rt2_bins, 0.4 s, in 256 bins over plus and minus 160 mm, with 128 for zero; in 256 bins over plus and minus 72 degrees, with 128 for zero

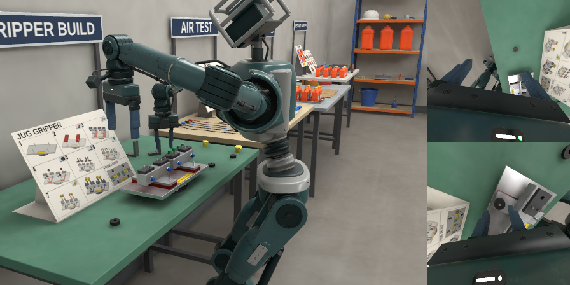R 376 -122 127, -1 1 -100, -95 -30 1, 40. L 381 383 316, 0 0 -100, 71 -71 0, 110. Base. Camera 65 1425 578, 7 -96 -27, -100 -8 0

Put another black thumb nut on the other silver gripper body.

0 133 128 154 128 128 172 163 128 128 128 128 128 128 0 128 128 128
